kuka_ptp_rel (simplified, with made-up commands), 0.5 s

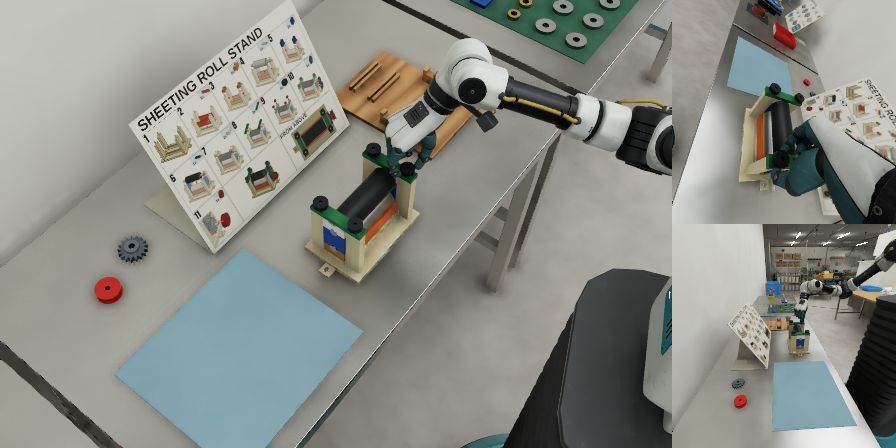R joints 7 45 101 66 -74 -34, 448 -377 149, -1 -1 -100, 75 66 -1, 14, tips 15 27 124, 15 69 125, 6 43 69, -10 41 62, -21 39 56. Torso joints 451. Base. Camera 299 501 1233, 18 -54 -82, -95 -31 0

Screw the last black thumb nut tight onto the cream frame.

PTP_REL {A1 10.68, A2 -4.30, A3 -11.81, A4 5.14, A5 -17.34, A6 -26.15}
GRIP(0.0)
SET_thumb({thumb_x 1.9, thumb_y 19.7, thumb_z -6.9})
SET_index({index_x 3.1, index_y -23.0, index_z -6.6})
SET_middle({middle_x 0.1, middle_y 0.3, middle_z -3.0})
SET_ring({ring_x 0.1, ring_y 0.5, ring_z -2.9})
SET_little({little_x 0.3, little_y 0.4, little_z -2.9})
SET_base({forward -0.1, left -0.1, turn_left -0.05})
